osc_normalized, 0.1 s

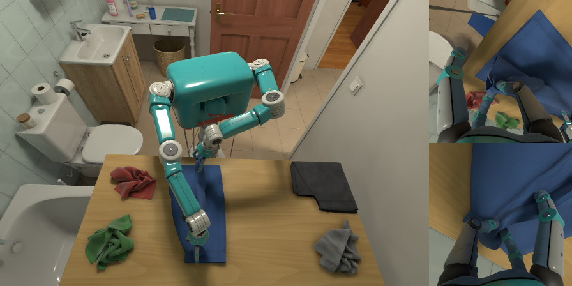R 670 -307 881, 14 -7 -99, 40 91 -1, 0, tips 0 -11 120, 75 0 122, 0 2 123, -75 0 122. L 321 -171 966, -11 -26 -96, 38 88 -28, 0, tips 0 -1 120, 75 0 122, 0 -14 121, -75 0 122. Base. Camera 826 -339 1881, -51 25 -82, 37 93 4

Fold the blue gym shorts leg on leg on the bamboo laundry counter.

[-0.007, -0.015, -0.017, 0.002, 0.005, 0.000, 1.00, 0.000, 0.000, 0.000, 0.000, 0.000, 0.000, 0.000, 0.000, 0.000, 0.000, 0.000, 0.000, -0.011, -0.025, -0.026, -0.013, -0.001, 0.001, 1.00, 0.000, 0.000, 0.000, 0.000, 0.000, 0.000, 0.000, 0.000, 0.000, 0.000, 0.000, 0.000, 0.000, 0.000, 0.000]
